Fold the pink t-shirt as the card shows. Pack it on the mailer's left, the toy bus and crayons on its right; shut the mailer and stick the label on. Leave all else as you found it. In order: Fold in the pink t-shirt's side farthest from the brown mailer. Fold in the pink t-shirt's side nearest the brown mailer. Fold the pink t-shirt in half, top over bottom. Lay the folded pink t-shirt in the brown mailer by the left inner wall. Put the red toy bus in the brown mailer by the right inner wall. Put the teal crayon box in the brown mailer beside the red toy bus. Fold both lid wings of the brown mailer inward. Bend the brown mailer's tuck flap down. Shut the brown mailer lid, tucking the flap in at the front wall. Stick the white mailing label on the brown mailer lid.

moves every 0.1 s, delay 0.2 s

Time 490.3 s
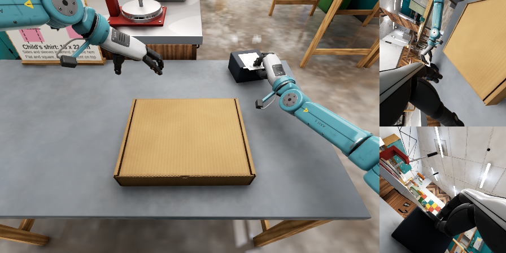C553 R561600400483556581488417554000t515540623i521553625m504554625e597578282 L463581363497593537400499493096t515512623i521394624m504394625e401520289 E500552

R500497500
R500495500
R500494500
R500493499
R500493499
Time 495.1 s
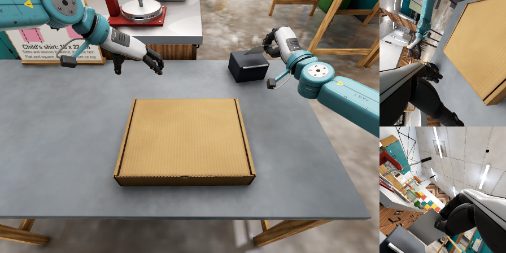C553 R562578396483556581488417555000t515540623i521551624m504551624e609565282 L463581363497593537400499493096t515512623i521394624m504394625e401520289 E500552

R501495497
R500495497
R501495497
R501496497e505493499
R500496497
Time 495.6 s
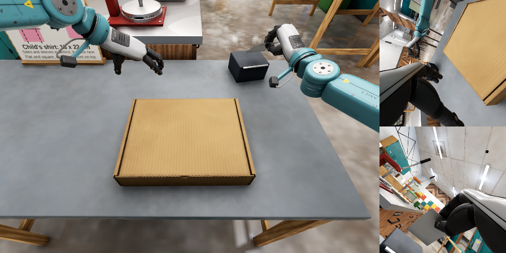C553 R562575395483556581488417555000t515540623i521551624m504551624e611563281 L463581363497593537400499493096t515512623i521394624m504394625e401520289 E500552

hold
hold
hold
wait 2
Rt500511496i500493497m501495498
hold
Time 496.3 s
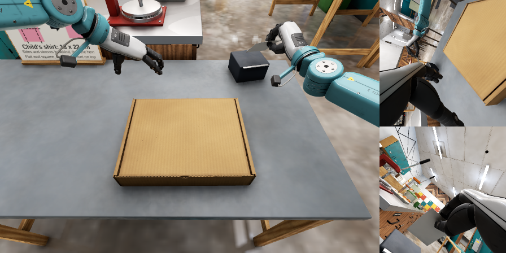C553 R562574394483556581488417555000t515540623i521551624m504551624e612561281 L463580363497593537400499493096t515512623i521394624m504394625e401520289 E500552

hold
hold
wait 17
Rt501511496i499494498m500495497
B498500500
B488500500
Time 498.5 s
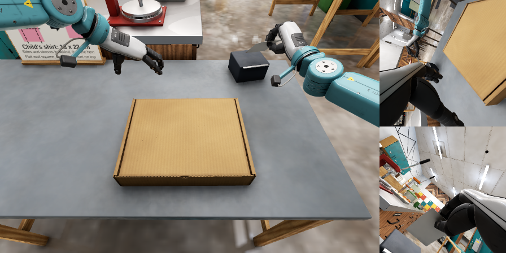C553 R562574394483556581488417555000t515540623i521551624m505551624e612561281 L463580363497593537400499493096t515512623i521394624m504394625e401520289 E500552

B472500500
B458500500
B451500500
B453500500
B463500501
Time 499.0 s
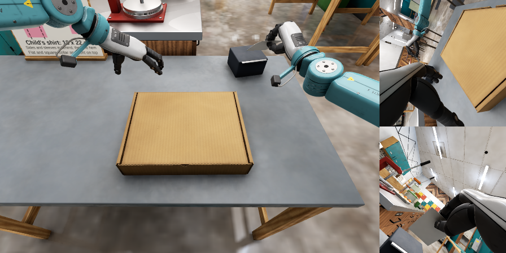C553 R562574394483556581488417555000t515540623i521551625m505550624e612561280 L463580363497593537400499493096t515512623i521394624m504394625e401520288 E500552

B478500501
hold
hold
hold
hold
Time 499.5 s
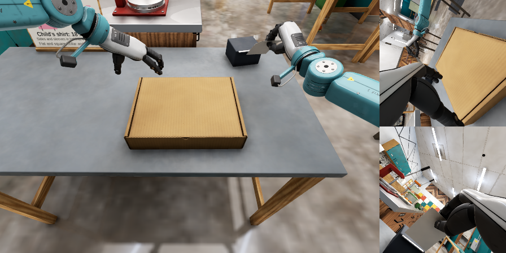C553 R562573394483556581488417555000t515540623i521551625m505550624e612561281 L463580363497593538400499493096t515512623i521394624m504394625e401520289 E500552

hold
hold
hold
hold
hold
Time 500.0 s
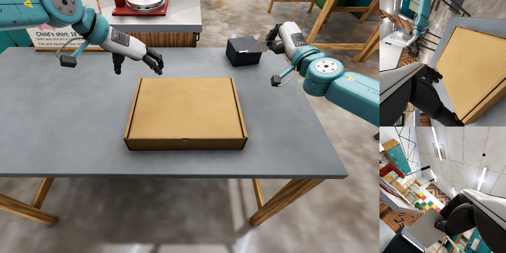C553 R562574394483556581488417555000t515540623i521551625m505550624e612561280 L463580363497593537400499493096t515512623i521394624m504394625e401520289 E500552

hold
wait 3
Ri500492497m500496498
hold
hold
Ri499494497
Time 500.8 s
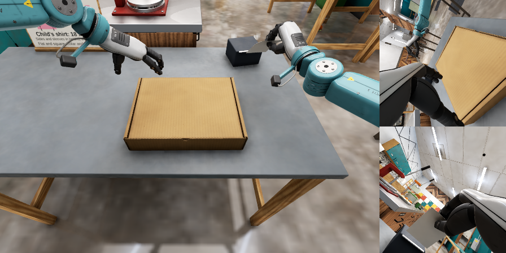C553 R562574394483556581488417555000t516540623i522551625m505551624e612561281 L463580363497593537400499493096t515512623i521394624m504394625e401520289 E500552

hold
hold
hold
hold
hold
hold
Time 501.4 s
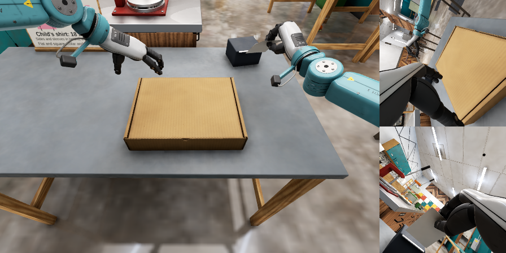C553 R562574394483556581488417555000t516540623i522551625m505551624e612561281 L463580363497593537400499493096t515512623i521394624m504394625e401520289 E500552

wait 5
R496500496 L501500500t500493502i500507502m500502500
R491499491500501500500 L502500501499500500500t500487502i500513502m500508500
R487499486 L502500501498500500500t500484501i500515501m500512500
R484500483500502500500 L503501501497500500500i500511500m500512500
R480501481500502500500 L503501501497501500500t500491499i500510499m500512500
R477500480500502500500 L504501502497501500500t500490500i500511500m500512500
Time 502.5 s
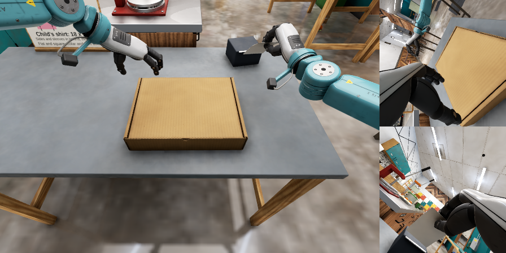C553 R558573389484556581489417555000t516540623i522551625m505551624e613560280 L464581363497593536400499493077t515498625i521408626m504403625e402520289 E500552

R476500479500502500500 L504501502497500500500t500486500i500512500m500512500
R476500479500502500500e496502503 L505501501497500500500t500488500i500512500m500512500
R476500480500502500500e494502505 L504501501497501500500t500491500i500505500m500512500
R475499481500502500500e492504506 L504501502497501500500t500498500i500505500m500505500
R475500481500502500500e490507506 L504501502497500500500t500498500m500504500
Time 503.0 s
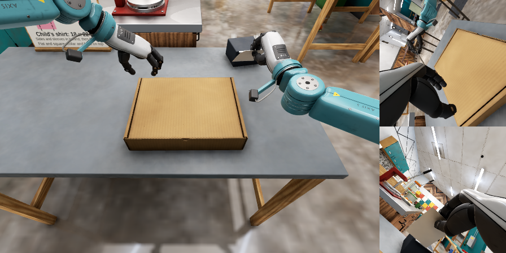C553 R547573378488556582491417555000t516540623i522551625m505551624e612562280 L466581364497595530400499494043t515482624i521425625m504422625e405521291 E500552

R475500482500503500500e488508507 L504501502497500500500m500501500
R475500482e486508508 L504501501496501500500t500493499i500505499m500503499
R474500483500502500500e485508509 L505501502496501500500t500499500i500501500m500501500
R474500483500502500500 L505501502497500500500i500499500
R473501484500502500500 L504501502497500501500
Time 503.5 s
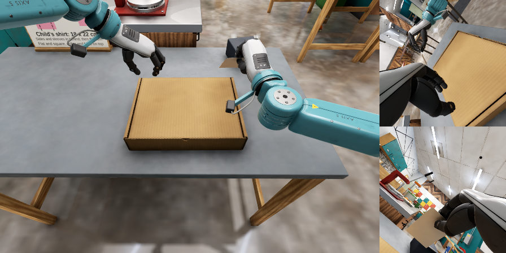C553 R534573368491556582494417556000t516540623i522551625m505551624e607565283 L468582364498597524400499495033t515477624i521430625m504428625e410522294 E500552

R472501483500502500500 L503501501497500500500t500501500
R471502483500503500500 L504501501497500500500
R470503484500503500500t502511496e473510510 L504501502497500500500
R471505485500502500500e472509509 L505501502497501500500
R471506486500502500500e471510507 L505501502497501500500
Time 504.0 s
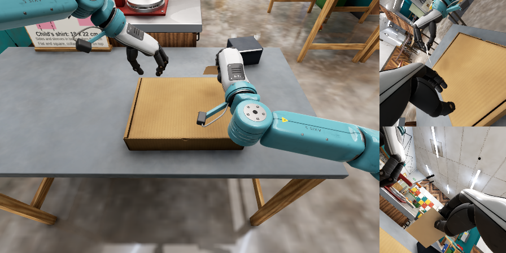C553 R519574359495556583496417556000t516540623i522551625m505551624e596571287 L470582365498598519400498496035t515478624i521428625m504428625e414524296 E500552

R471507486500502500500e470511505 L504501501497501500500
R472507488500503500500e470510504 L504501501497500500500
R475509490e472509503 L504502502497500500500
R478511493500502500500 L504501502497500501500
R482512496 L503501502497500501500
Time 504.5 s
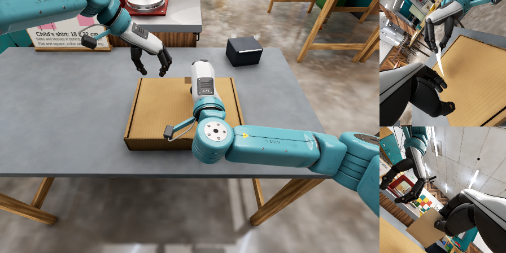C553 R504577352498556583499417556000t516540623i522551625m505551624e580577291 L473583366498599513400498497035t515478624i521428625m504428625e419526298 E500552

R487511498 L503500501498501500500
R491511498
R495507499 L501501500499500500500
hold
R500500500
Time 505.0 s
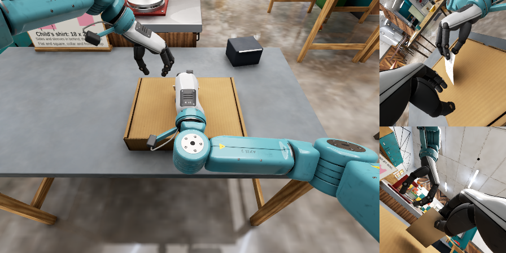C553 R497583349500556583500417556000t516540623i522551625m505551624e571581290 L474583366498600509400498498035t515478624i521428625m504428625e424527300 E500552

hold
hold
R500502500 L502500501
R500505500 L505500501500500499500
R500508500 L509500500
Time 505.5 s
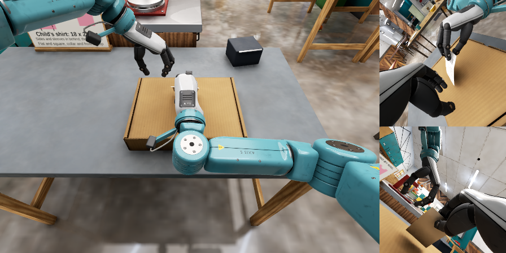C553 R497583349499556583500417556000t516540623i522551625m505551624e571581290 L474583366498600508400498497035t515478624i521428625m504428625e424527300 E500552

R500509500 L510501500500500498500
R500509499 L512501500
R500508497499500500500 L512502500500500498500
R500507494498500500500e501501499 L512502500500500498500
R500506491e501501499 L511503500500500498500
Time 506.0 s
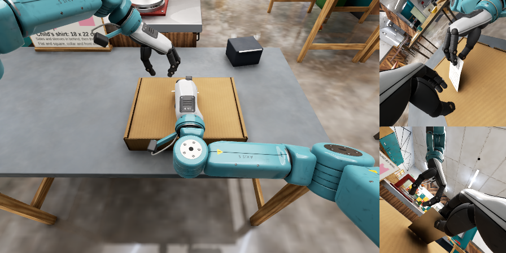C553 R497588349500556583499417556000t516540623i522551625m505551624e571583289 L479584366500600508400500498035t515478624i521428625m504428625e427528301 E500552

R500506491499500500500 L510503499
R500507491498500500500 L510503499
R501507492498500500500 L510504499
R500508493498500500500 L510505498
R500509495497500500500 L510506498
